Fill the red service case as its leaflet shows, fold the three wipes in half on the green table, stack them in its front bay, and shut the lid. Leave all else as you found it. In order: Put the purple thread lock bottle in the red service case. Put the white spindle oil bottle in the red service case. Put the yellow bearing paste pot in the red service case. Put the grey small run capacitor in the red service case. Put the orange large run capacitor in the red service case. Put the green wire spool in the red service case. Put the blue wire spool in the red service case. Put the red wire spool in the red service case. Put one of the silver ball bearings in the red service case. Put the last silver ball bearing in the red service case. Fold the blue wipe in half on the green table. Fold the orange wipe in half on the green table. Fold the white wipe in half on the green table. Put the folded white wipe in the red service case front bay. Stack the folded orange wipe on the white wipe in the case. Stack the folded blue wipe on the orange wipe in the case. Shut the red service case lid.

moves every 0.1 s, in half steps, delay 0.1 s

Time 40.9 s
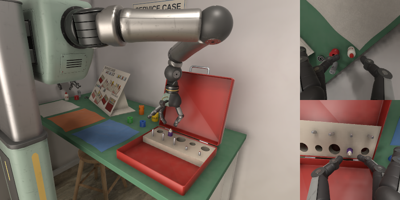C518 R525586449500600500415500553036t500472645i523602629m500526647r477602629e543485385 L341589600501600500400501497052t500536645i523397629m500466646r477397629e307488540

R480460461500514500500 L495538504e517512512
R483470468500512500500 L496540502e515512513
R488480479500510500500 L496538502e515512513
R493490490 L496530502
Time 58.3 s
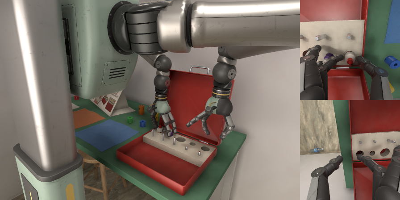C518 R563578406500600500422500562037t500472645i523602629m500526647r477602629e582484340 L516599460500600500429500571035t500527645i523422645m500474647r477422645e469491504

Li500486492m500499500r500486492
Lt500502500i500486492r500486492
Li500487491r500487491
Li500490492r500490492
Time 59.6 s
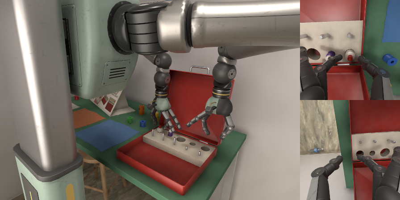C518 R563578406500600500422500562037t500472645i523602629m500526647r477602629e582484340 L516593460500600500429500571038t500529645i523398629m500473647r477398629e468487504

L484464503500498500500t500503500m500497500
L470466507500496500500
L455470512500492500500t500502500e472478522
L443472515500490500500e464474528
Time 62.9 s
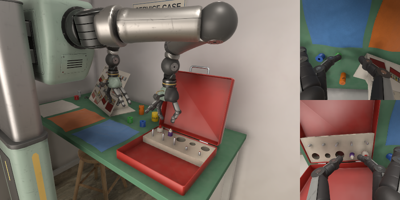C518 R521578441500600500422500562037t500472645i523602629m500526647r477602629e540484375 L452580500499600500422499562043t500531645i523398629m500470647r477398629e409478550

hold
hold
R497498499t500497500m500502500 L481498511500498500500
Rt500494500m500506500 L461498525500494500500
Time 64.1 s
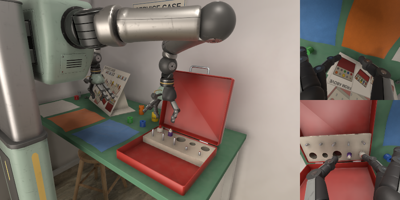C518 R518578444500600500420500560062t500460645i523602629m500539647r477602629e541483379 L422580520500600500411500546043t500531645i523398629m500470647r477398629e370478562

R434498557500488500500 L417500558501482502500
R432498558500486500500 L423500562501482502500
R429500557500486500500e500490615 L427502567500480500500
R434498557500488500500e492478612 L431502571500478500500
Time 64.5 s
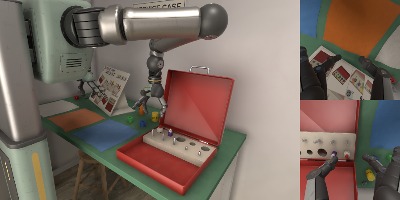C518 R505578456500600500415500553062t500460645i523602629m500539647r477602629e544481400 L404580533500600500406500534043t500531645i523398629m500470647r477398629e342479559

R446498560501486502500e483472602 L435502574501476502500
R464500565503482501500e480480586 L435502574503476501500
R488506569502474499500 L437502573503476501500
R505506573500470500500 L438502570501476502500
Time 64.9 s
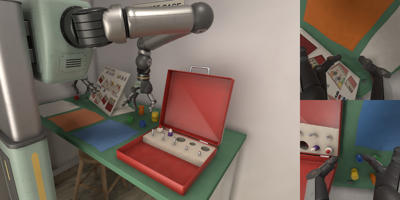C518 R493578470500600500410500543062t500460645i523602629m500539647r477602629e541476423 L389581550500600500401500517043t500531645i523398629m500470647r477398629e321483551

R515506575501468502500 L439502572501476502500
R519508575501468502500 L438502575501476502500
R525512570502474499500 L437502573502476499500
R531514563502482499500 L437502573502476499500
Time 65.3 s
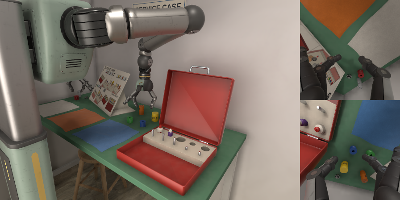C518 R496580489500600500402500517062t500460645i523602629m500539647r477602629e536477437 L373582569500600499400500496043t500531645i523398629m500470647r477398629e308487542

R536516550e487504528 L439502572501476502500
R542520543 L445502572501476502500
R544522539 L465504571503484501500
R539522537 L481506573
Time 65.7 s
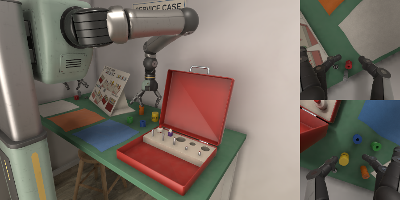C518 R503583499500600500401500512062t500460645i523602629m500539647r477602629e534478441 L361583584500600499402500480043t500531645i523398629m500470647r477398629e307488541

R531516530e490524518 L491508572e546482534
R522510519 L496508572
L498506572
R502498499 L497508565
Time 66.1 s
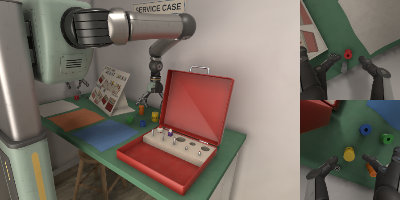C518 R510588507499600500401499512062t500460645i523602629m500539647r477602629e533482445 L359585601500600500403500477043t500531645i523398629m500470647r477398629e315485547

L498506554500500500500
L499504536
L501500517
hold
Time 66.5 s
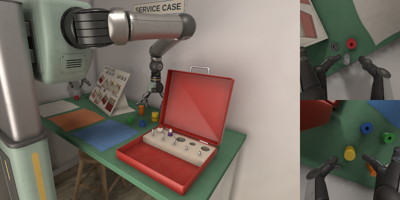C518 R510587507500600500401500512062t500460645i523602629m500539647r477602629e533482445 L358587613500600499403500477043t500531645i523398629m500470647r477398629e325484553

R500498496
hold
hold
hold
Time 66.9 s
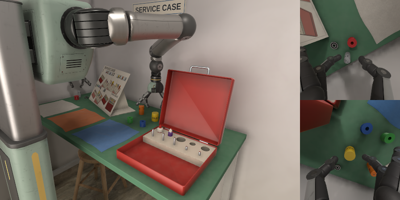C518 R510587507500600500401500512062t500460645i523602629m500539647r477602629e533482444 L358587614500600500403500477043t500531645i523398629m500470647r477398629e326484554

hold
L502496495
hold
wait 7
R502506504500498500500 L499502507
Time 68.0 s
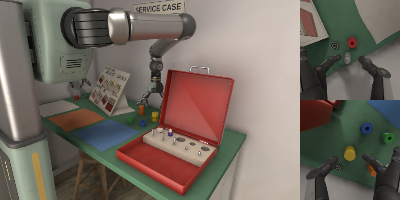C518 R510587507500600500401500512062t500460645i523602629m500539647r477602629e533482445 L358587613500600500403500477043t500531645i523398629m500470647r477398629e326484553

R502512510 L498508519
R505522515 L497514532e541518518
R504530518499500498500 L499520540501498502500
R502534514 L498528534
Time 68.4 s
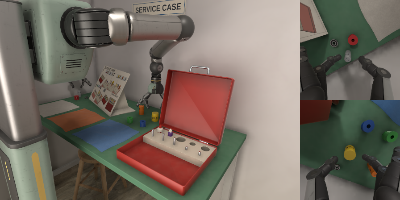C518 R510590509500600500401500511062t500460645i523602629m500539647r477602629e531484447 L358589618500600500403500477043t500531645i523398629m500470647r477398629e330486556

R502532508 L499528522
R501530502 L497530508
R501526497 L496528502
R501520497 L499522498
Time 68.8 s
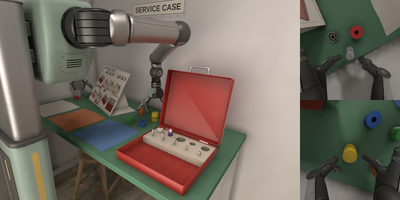C518 R511598512500600499401500511062t500460645i523602629m500539647r477602629e529489451 L358596624499600500403499476043t500531645i523398629m500470647r477398629e339491559

R500512500 L499514498
R499506498 L499506498
hold
hold
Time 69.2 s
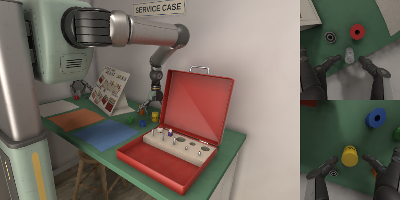C518 R511601512500600500401500511062t500460645i523602629m500539647r477602629e528491451 L357600624499600500403499476043t500531645i523398629m500470647r477398629e340493559

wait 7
Rt500501500m500498500 Lt500499501m500502500
Rt500505500m500495500 Lt500496500m500505500
Rt500508500m500492500 Lt500492500m500509500
Rt500511500m500490500 Lt500490500m500511500
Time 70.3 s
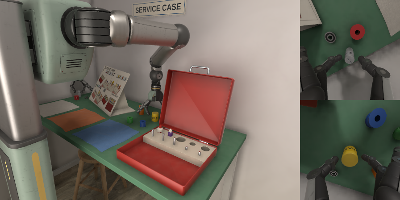C518 R511601512500600500401500511057t500462645i523602629m500536647r477602629e529491451 L357600624499600500403499476038t500530645i523398629m500473647r477398629e340493559

Rt500501499m500498499 Lt500490500m500506500
Rt500505499i500498502m500492498r500498502 Lt500495500m500506500
Rt500503500i500501500m500497500r500501500 Lt500499500m500502500
Rt500505500m500496500 Lt500497499i500501501m500507498r500501501
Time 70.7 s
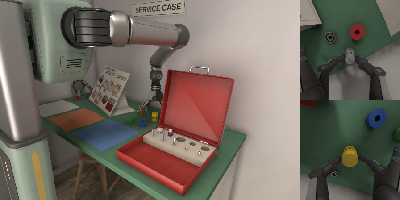C518 R511601512500600500401500511043t500468645i523602630m500528646r477602630e529491451 L357600624499600500403499476022t500521645i523398629m500481647r477398629e340493559

Rt500505500 Lt500494498i500506505m500512496r500506505
Rt500503499m500495499 Lt500492497m500514495
Rt500505499i500498502m500490498r500498502 Lt500492497i500506505m500512495r500506505
Rt500507498i500494505m500486496r500494505 Lt500490497i500506505m500513495r500506505
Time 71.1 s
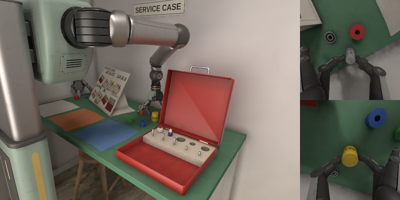C518 R511601512500600500401500511038t500471645i523601630m500526646r477601630e529491451 L357600624499600500403499476019t500521645i523403634m500483647r477403634e340493559

Ri500492507r500492507 Lt500491497i500507505r500507505
Rt500509498i500493506m500487497r500493506 Li500507505r500507505
Ri500493505r500493505 Li500506504r500506504
Ri500495504r500495504 Li500506504r500506504
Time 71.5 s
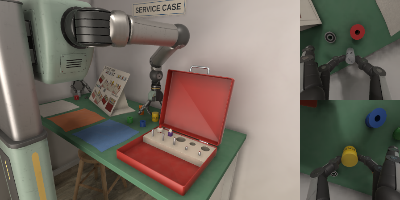C518 R511601512500600500401500511036t500471645i523594637m500525646r477594637e529491451 L357600624499600500403499476019t500520645i523410639m500483646r477410639e340493559

Ri500496503r500496503
Ri500496502r500496502
Ri500498501r500498501
hold
Ri500496502r500496502
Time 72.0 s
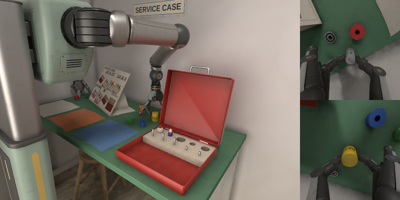C518 R511601512500600500401500511036t500471645i523584642m500525646r477584642e529491451 L357600624499600500403499476019t500520645i523415643m500483646r477415643e340493559

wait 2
R501492497i500496502r500496502 L500490496
R499482498 L502482495
R498468496i500496502m500487496r500496502 L501468493
R497458495 L500454491
R491452491 L501450484
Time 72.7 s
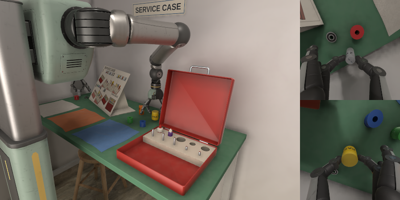C518 R511598512500600500401500511036t500471645i523581644m500525647r477581644e529489450 L358597624499600500403499476019t500520645i523415643m500483646r477415643e338491559

R483450482e505468491 L503454477500502500500
R467452467e509466485 L501460455500508500500
R451456452 L502468433499512498500
R446464441 L502474418499516498500
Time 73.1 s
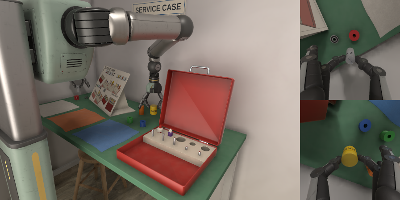C518 R507588508501600500401501511036t500471645i523580645m500525646r477580645e531482447 L358587619499600500402499479019t500520645i523415643m500483646r477415643e330486555

R449470431 L501476411500518500500
R454478424 L506478412500516500500
R458482418 L510480412499516498500
R463484420e515490467 L521484416499518498500
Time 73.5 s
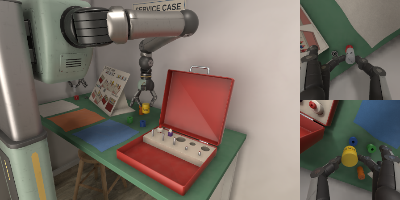C518 R495581494501600500401501511036t500471645i523580645m500525646r477580645e535479440 L358583600500600501400500491019t500520645i523415643m500483646r477415643e314485547

R470486421e516490464 L531488420498520501500
R495490421499496503500e520494447 L543490421498522501500
R525494425499492503500e522496428 L549492425499522498500
R549498429500488500500 L553492425499522498500
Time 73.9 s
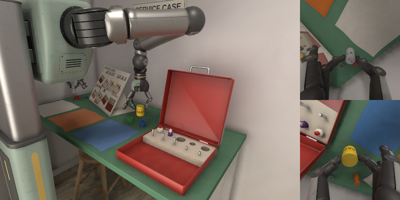C518 R490578477500600500401500510036t500471645i523580645m500525646r477580645e539478431 L365580583500600500400500506019t500520645i523415643m500483646r477415643e308487542

R560498430500488500500 L551492424498522501500e516490510
R565498431498488501500 L551492424498522501500
R565500431500488500500 L552492426500522500500
R565500435500488500500 L551494424500522500500
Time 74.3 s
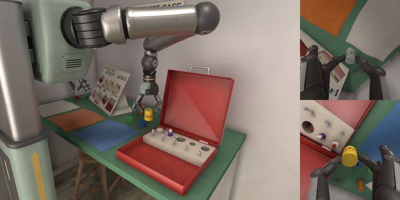C518 R504578460500600500400500500036t500471645i523580645m500525646r477580645e544479402 L377579565500600500403500525019t500520645i523415643m500483646r477415643e312485545

R565500441500490500500 L549492425499522498500
R568502451500494500500 L550494426499522498500
R568502460 L553496427499522498500e560482534
R571504467e488504446 L559496431498520501500e575478543
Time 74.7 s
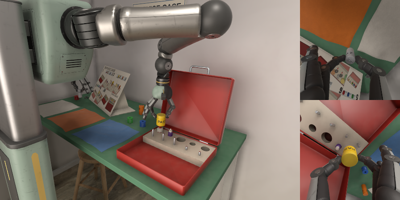C518 R517579449499600501400499494036t500471645i523580645m500525646r477580645e542481386 L387578550500600501408500539019t500520645i523415643m500483646r477415643e318484549

R570506470499500498500e490502458 L560496435498518501500e587480541
R564508473 L563498436499518498500e592484537
R555512475 L564498438499518498500e603484532
R537520485 L564498438500518500500
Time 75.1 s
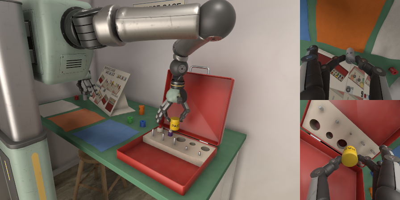C518 R532580443499600500400499494036t500471645i523580645m500525646r477580645e540482375 L401577536500600500415500552019t500520645i523415643m500483646r477415643e336480558

R519530493 L565498439500518500500
R510534498 L563498440499518498500
R506532499 L562500443499518498500
R504526500 L549500453499514498500
